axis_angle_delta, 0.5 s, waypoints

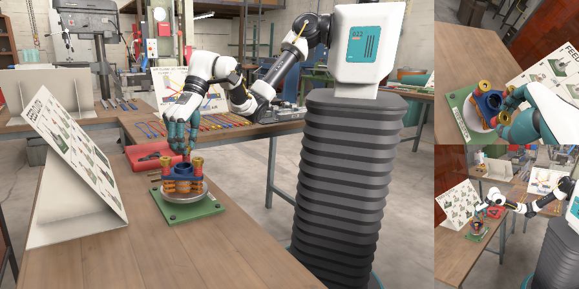R 542 -389 131, 0 1 -100, 98 -18 0, 20, tips 15 29 124, 24 63 125, 7 64 126, -10 43 55, -22 42 51. Base. Camera 1135 -44 373, -87 -38 -33, -40 92 1

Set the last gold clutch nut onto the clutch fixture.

position: 0.0 0.0 -0.1; rotation: -0.05 0.07 -1.00 4.8; gripper: 0.5; thumb: 0.0 0.0 0.0; index: 0.0 0.0 0.0; middle: -0.1 0.0 0.1; ring: 0.0 0.0 0.0; little: 0.0 0.0 0.0
base: 0.0 0.0 0.0
